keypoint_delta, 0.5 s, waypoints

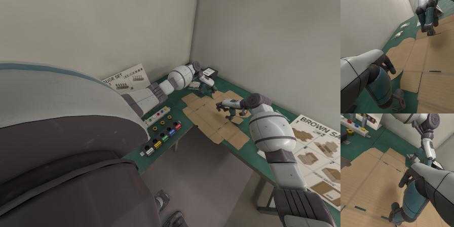R 382 659 496, 0 100 0, -52 0 85, 32, tips 24 22 136, 24 95 138, 8 54 93. L 319 676 738, 16 99 -5, -96 17 24, 32, tips 24 -22 137, 24 -95 139, 8 -55 93. Base. Camera 1514, 0 80 61, 100 0 0

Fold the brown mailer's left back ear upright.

R500506500497499502502500495t500500500m499500500 L500506499495500503504499501t500500500i500500500m500500500 B500500500
